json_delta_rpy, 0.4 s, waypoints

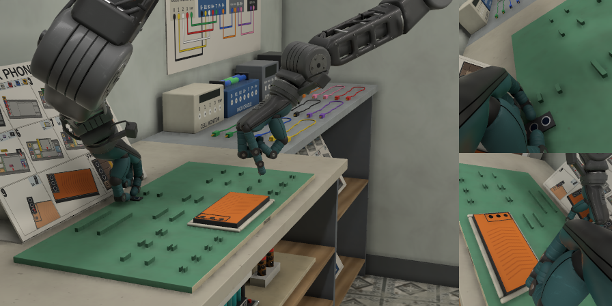R 98 -77 72, -9 11 -99, 77 64 0, 0, tips 21 44 80, 17 47 124, 6 44 74, -10 40 67. L 335 9 7, -5 -1 -100, -11 99 0, 7, tips 18 -31 107, 18 -62 108, 6 -44 70, -10 -40 61. Base. Camera -337 1139 419, 37 -90 -24, -93 -38 -1

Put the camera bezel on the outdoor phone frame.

{"right": {"position": {"x": 0.0, "y": 0.1, "z": 0.0}, "thumb": {"thumb_x": 0.4, "thumb_y": 0.2, "thumb_z": 0.2}, "index": {"index_x": -0.2, "index_y": 0.7, "index_z": 1.1}, "middle": {"middle_x": 0.0, "middle_y": 0.0, "middle_z": -0.1}, "ring": {"ring_x": 0.0, "ring_y": 0.0, "ring_z": -0.1}}, "left": {"position": {"x": 0.1, "y": -0.2, "z": 19.5}, "rotation": {"roll": 0.0, "pitch": -0.1, "yaw": 0.0}, "grip": 0.00, "thumb": {"thumb_x": 0.0, "thumb_y": -1.7, "thumb_z": -1.7}, "index": {"index_x": 0.0, "index_y": 4.0, "index_z": -2.0}, "middle": {"middle_x": 0.0, "middle_y": -0.5, "middle_z": -4.4}, "ring": {"ring_x": 0.0, "ring_y": -0.5, "ring_z": -3.2}}}
